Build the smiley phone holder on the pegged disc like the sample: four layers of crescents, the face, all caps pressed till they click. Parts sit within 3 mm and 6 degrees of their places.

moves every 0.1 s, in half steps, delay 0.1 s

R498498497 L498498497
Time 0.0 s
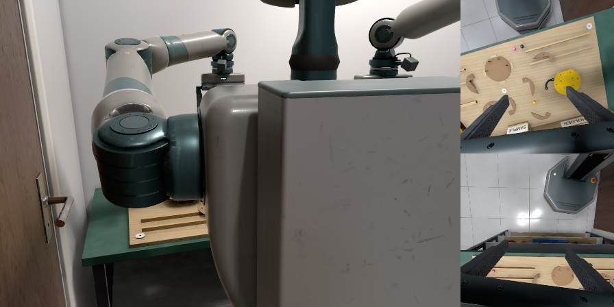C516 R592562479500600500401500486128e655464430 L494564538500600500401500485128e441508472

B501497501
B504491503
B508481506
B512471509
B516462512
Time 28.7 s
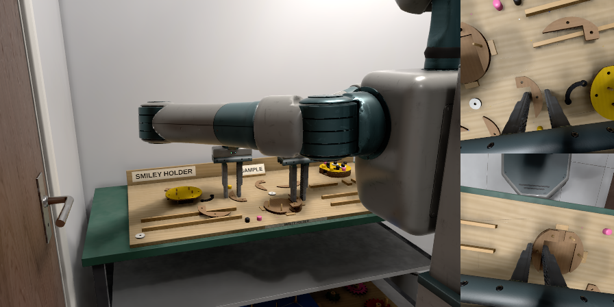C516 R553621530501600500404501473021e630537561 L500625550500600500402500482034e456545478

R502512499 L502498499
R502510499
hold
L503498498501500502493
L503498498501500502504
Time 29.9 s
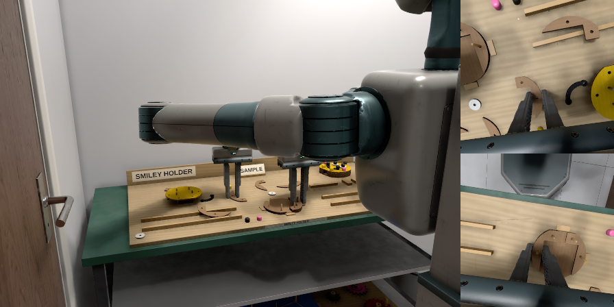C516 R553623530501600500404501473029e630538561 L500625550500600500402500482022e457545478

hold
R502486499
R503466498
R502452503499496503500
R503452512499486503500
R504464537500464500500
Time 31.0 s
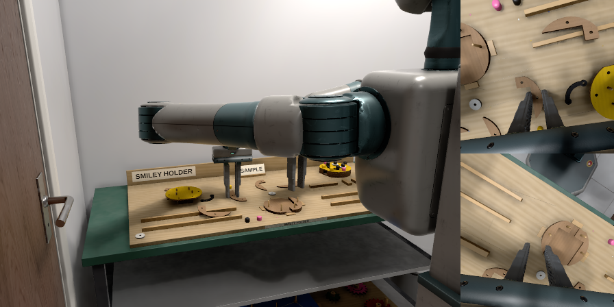C516 R553615544500600500426500433033e635534563 L500624550499600500402499482022e456544478

R506498609501386502500e514506503 L546434460500496500500e498484501
R506508606501388502500e508510502 L569446437500494500500e496472498
R505526605501392502500e500520500 L594466412500490500500e501478502
R505534586501412502500 L609482398499490498500
R504532556503440501500 L614494395497490499500
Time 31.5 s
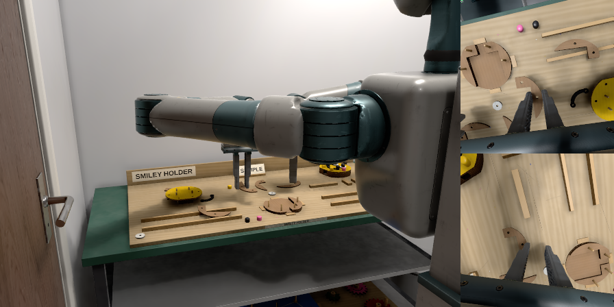C516 R554617566500600499495499400033e638536563 L510613541499600501402499479022e455539476

R503518528503468501500 L597504410497492499500
L573516435497494499500
L545520459499496498500
R502500499 L522518479
L509510492
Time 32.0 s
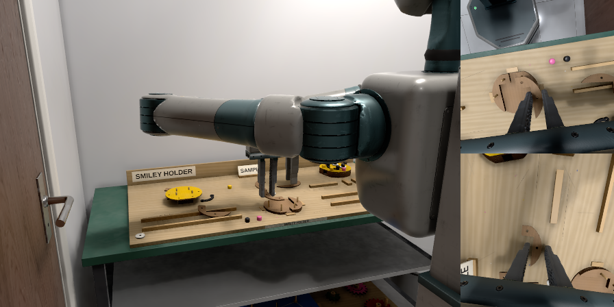C516 R554621573500600500522500402033e637539563 L528615525499600500404499474022e457540480

hold
hold
hold
hold
R502502499 L502502499
R503506498500498500500 L502506499
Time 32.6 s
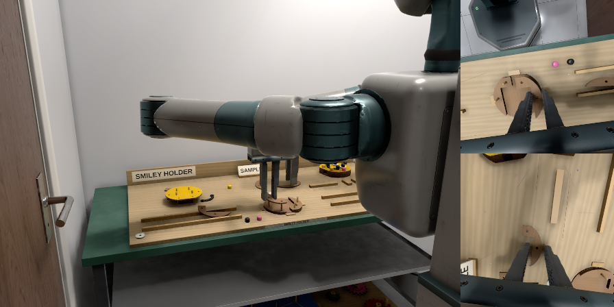C516 R554621573500600500522500402033e637539563 L529616524500600500404500473022e457541480

R503510498 L502510499
R503510498 L502512499
R502510499 L502512496
R502512499 L502512496
R501512497 L501512497
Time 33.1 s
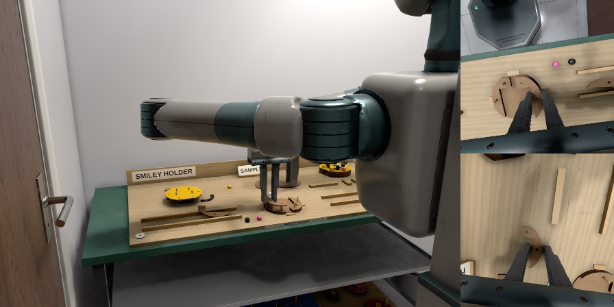C516 R554623574500600500523500403033e637540563 L529619524500600500404500473022e457543480

R501510497 L502514499
R502506499 L502514499
R502502499501500502483 L502512499
L502512499
L502510499
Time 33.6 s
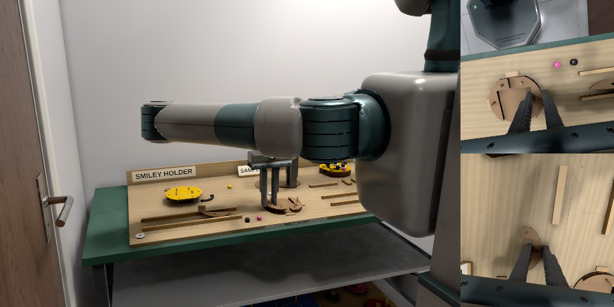C516 R554625573500600500523500403021e637542563 L529622524500600500404500473022e457545480

R502498499500500500500
hold
R501498497500500500494 L502500499
hold
hold
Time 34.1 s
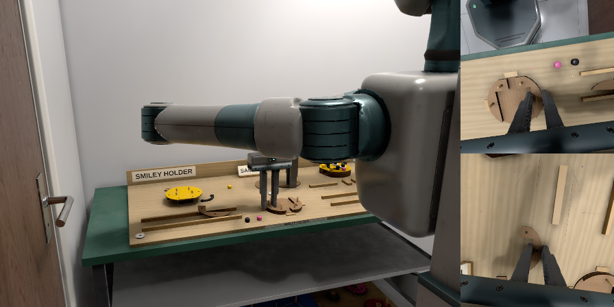C516 R554625573500600500523500403021e637542563 L529623524500600500404500473022e458545479

hold
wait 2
L503498498500500500510
L503498498500500500506
hold
L502498499
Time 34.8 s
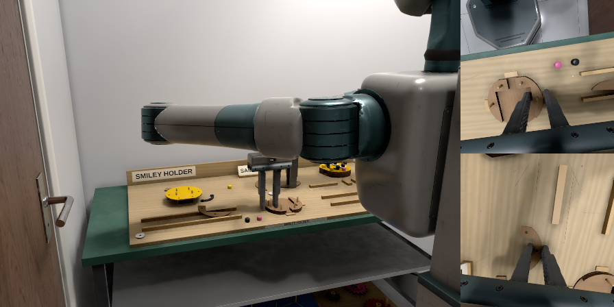C516 R554625573500600500523500403021e637542563 L529623524500600500404500473029e458546480

L502486499
L502464499e503474505
L493446504500496500500
L478438511500490500500
R503486498 L450450526500478500500
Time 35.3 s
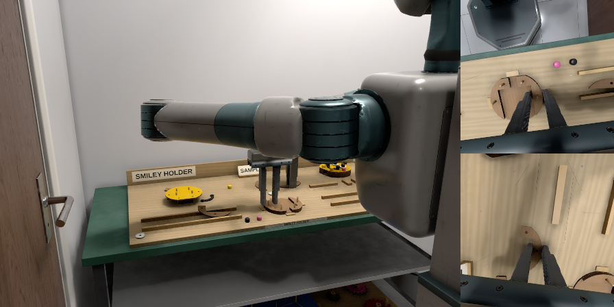C516 R554625573500600500523500403021e637542563 L529619524500600500404500473028e457542480

R501464497500502500500 L414468543500464500500
R495442484500512500500 L384486559500452500507
R482428462500532500500 L364494569501446502500
R468436433500558500500e471460494 L359498572501444502500
R454458406500580500500e452468490 L362498570501444502500
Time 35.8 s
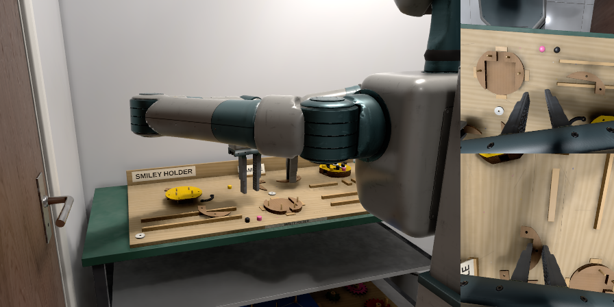C516 R553618571500600500517500401021e637538563 L511613533500600500413500450035e452539472

R447480390499596498500 L367498567501446502500
R439494378497606499500 L372500564501448502500
R437496374498610501500 L375500564501450502500e504502507
R436498372498614501500 L375498564501448502500e509500515
R438498371500614500500 L375498567501448502500e516496526
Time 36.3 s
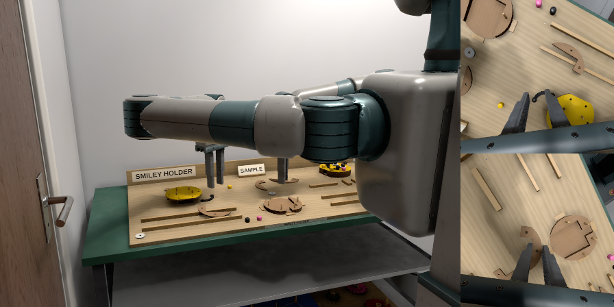C516 R542613550500600500453500412021e626533560 L483613547501600499438500421035e450539469

R441500377500608500500 L371498569502446503500
R449500393500594500500e424500467 L362502573502444503500
R462504418499572503500e445500475 L363512572502444503500
R479516450499546503500 L376534566501448502500
R492522475 L405548551502460503500
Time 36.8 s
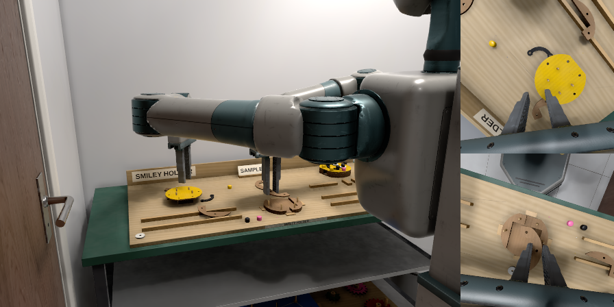C516 R530613527501600501407501464021e609532554 L456613561501600499473500404035e455539476

R499518491 L438544533500474504500
L468526517500486504500
L488510507
L498502501
hold
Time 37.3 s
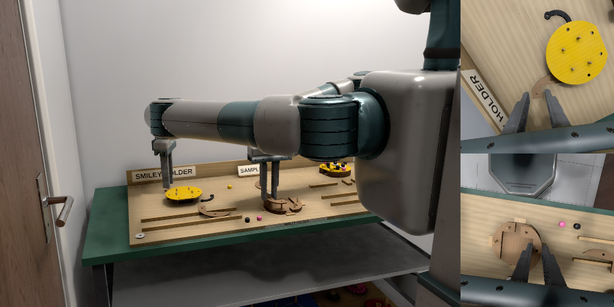C516 R529616524500600500404500473021e607534553 L442621568501600499492499400035e462543486

hold
hold
hold
hold
hold
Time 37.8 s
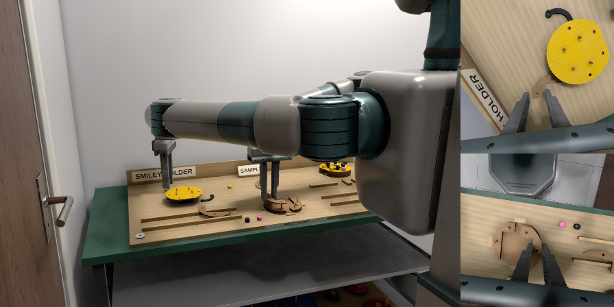C516 R529616524500600500404500473021e607534553 L442621568500600499492499400035e462544486

L505494497
hold
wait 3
R502500499 L503500498
R503504501 L502502496
R504508500 L502508496
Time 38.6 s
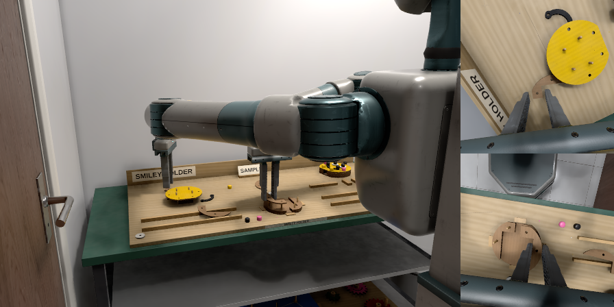C516 R529616524500600500404500473021e607534553 L442621568500600499492499400035e462543486

R503512498 L501508497
R503512498 L502510499
R502512499 L503510498
R502512499 L503510498502500499500
R502512499 L503510498
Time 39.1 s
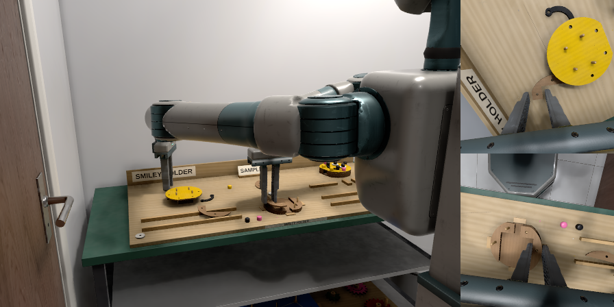C516 R529619524500600500404500473021e607536553 L442623568500600499492499400035e463545486

R502512499500500500500 L503508498
R502512499
R503510498 L503500498
hold
hold
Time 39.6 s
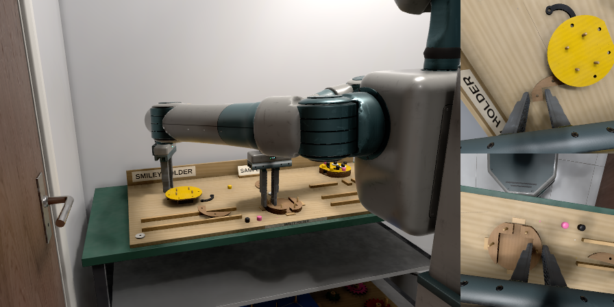C516 R529622524500600500404500473021e607538553 L442625568501600500492500400035e462546486

hold
R502498499 L503498498501500502484
hold
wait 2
L503498498500500500493
L503498498500500500504
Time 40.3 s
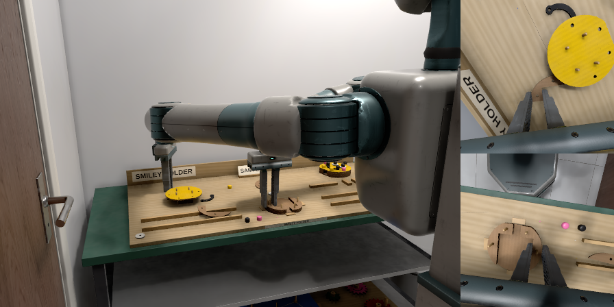C516 R529622524500600500404500473021e607538553 L442625568500600500492500400023e462546485

hold
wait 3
R502498499500500500510
R502498499500500500506
hold
hold
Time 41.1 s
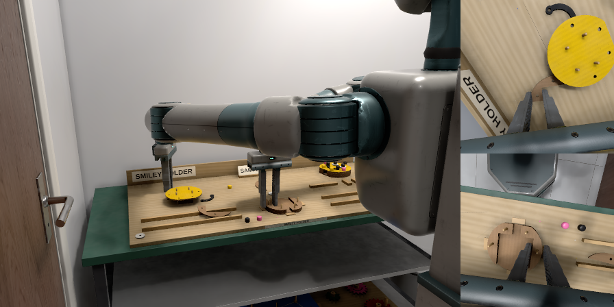C516 R529622524500600500404500473027e607538553 L442625568500600500492500400023e462546485

R503494498 L503492498
R503486498 L502482496
R504472500 L497476499
R508452502 L487476506
R523438512 L478482511
R550430528 L476490515
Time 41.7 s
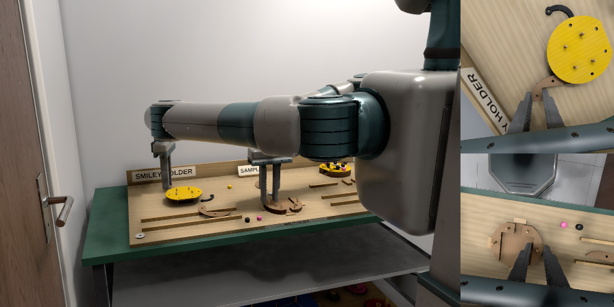C516 R529617524500600500404500473027e608536553 L441622569500600500492500400023e462545486

R583436548e584456533 L484484508498504501500
R614450564 L500468500499510503500
R631468572 L524452485501522502500
R632484574 L552446470501540502500
R627492570 L578454455500558500500e449472440
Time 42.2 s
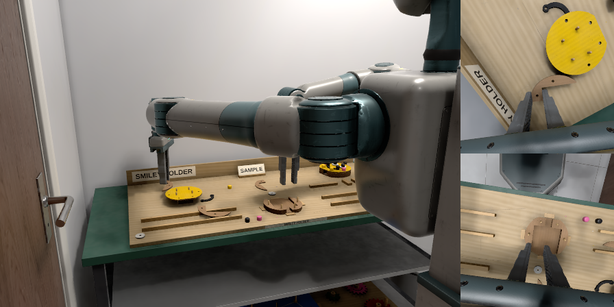C516 R548607535499600500404499473027e626528560 L440617570499600500484500401023e464543488

R628498572 L605470441499580498500e450482437
R633500576 L624482431499596498500e453486435
R642500582 L642494423498610497500e461494444
R647498584e648500497 L649496418498616497500
R647498584e650500488 L653498416496618498500
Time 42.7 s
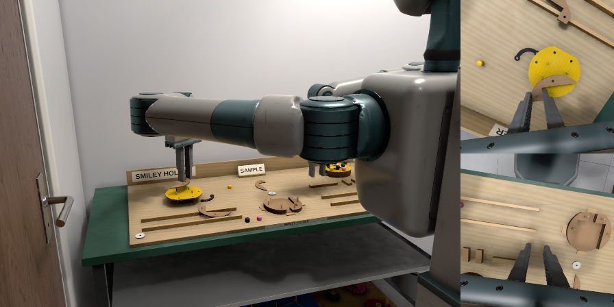C516 R575607551500600500404500473027e655528564 L462612558499600501430500428023e453539474

R643498581e638500481 L654498415496620498500
R623498568 L654498415497620499500
R599498555 L654498415499620498500
R563498534 L653498416498620497500
L652500415496620498500
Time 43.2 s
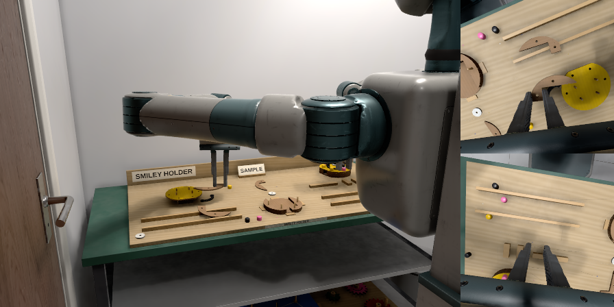C516 R600607566499600500404499473027e683528561 L493612541499600501400499504023e450537468

L653500416496622498500
L653500416497622499500
L649500418499618498500e538500559
L644500421499614498500
L621506433499594498500
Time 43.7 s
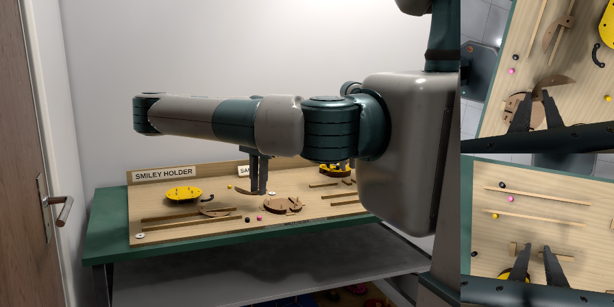C516 R603607568500600500404500473027e687529560 L524612525499600501437499578023e454539475

L591514449497572499500
L556520468497542499500
L527520483499522498500
L510514494
hold
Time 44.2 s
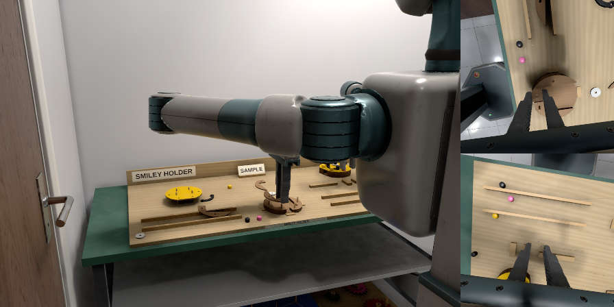C516 R603607568500600500404500473027e687528560 L539615517500600500473500596023e461540484

hold
hold
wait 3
L496500498
hold
hold
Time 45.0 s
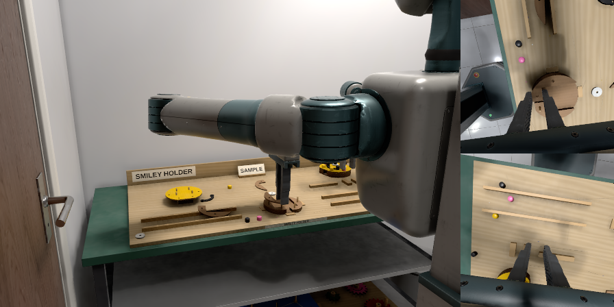C516 R603607568500600500404500473027e687528560 L538616517500600500474500596023e461541484

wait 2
L502500499
L502504499
L502508499500498500500
L501512497
L501512497
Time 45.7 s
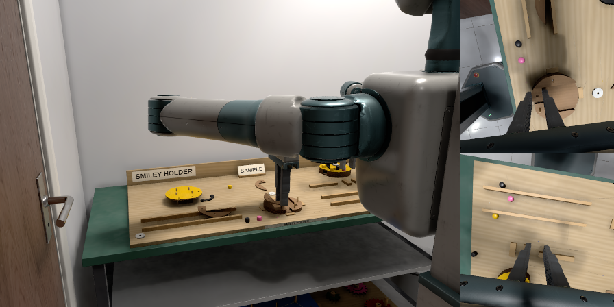C516 R603607568500600500404500473027e687529560 L538617517500600500473500596023e461541484

L501512497
L502512499
L502514499
L499512498
L499508498
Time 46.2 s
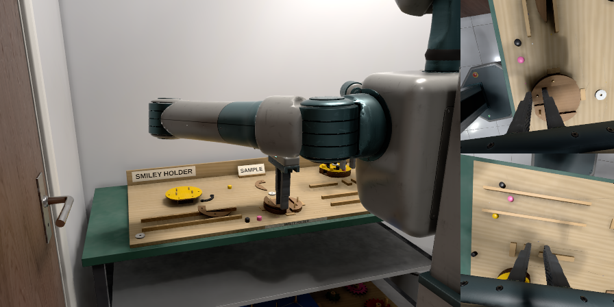C516 R603607568500600500404500473027e687528560 L538620517500600500473500596023e461543484

hold
hold
hold
L502498499500500500510
L501498497500500500506
hold
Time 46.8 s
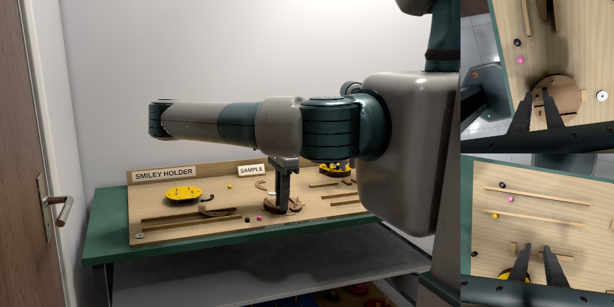C516 R603607568500600500404500473027e687528560 L538621517500600500473500596033e461544484

hold
R495498499500500500506 L499490498
R478498502 L499470498500502500500
R450498502500498500500 L488456500501510502500
R408498507 L465454500504528502500
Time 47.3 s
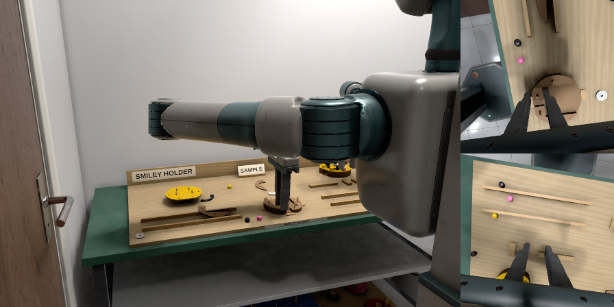C516 R602607568500600500404500473033e686529560 L538620517500600500473500596029e461543484

R377498509500496500500e378498523 L432464499508552505506
R357498512500496500500 L398480501510578508500
R353498512500494500500 L372490501512598512500e433480398
R355498511 L361496503512608516500e437480389
R359498511501496502500 L361496503511610519500e441484384
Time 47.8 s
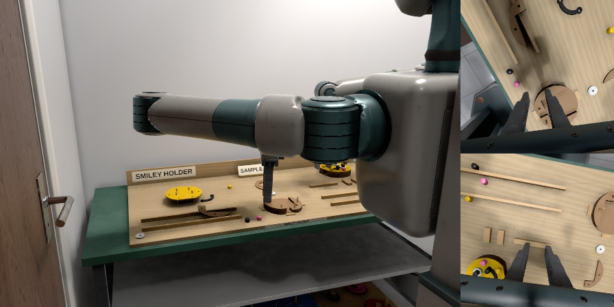C516 R578607570501600499404500470033e662528564 L524613518497600505511495599035e453538472

R364500511501496502500 L363498502511608522500e447480382
R366500511501496502500 L362496504508608525500e454478385
R365506512503496501500 L364498503507606526500e463482389
R358530514504496502500 L368504503506604529500e470492397
R357558515504496502500 L377510502505596527500
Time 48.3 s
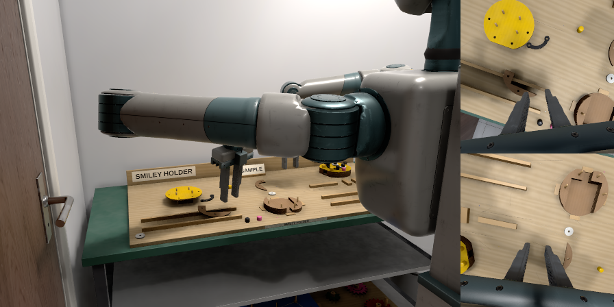C516 R550607573501600499405500468033e633530562 L495613519491598517578496563035e442533448

R375572513501496502500 L408512502502572522500
R402574508501496502500 L442518500502546515500
R440552506 L475512501501524509500
R473528505
hold
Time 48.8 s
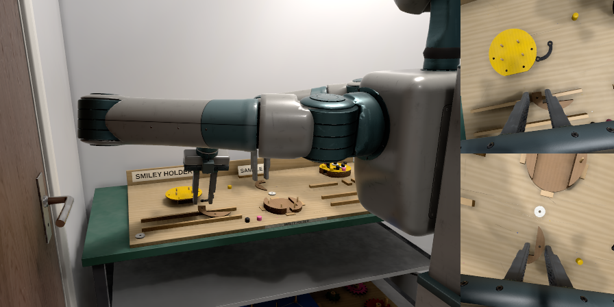C516 R525620575501600499406500465033e606540552 L477616519488596524598508520035e438534434

R503502501
hold
hold
hold
hold
L504496500
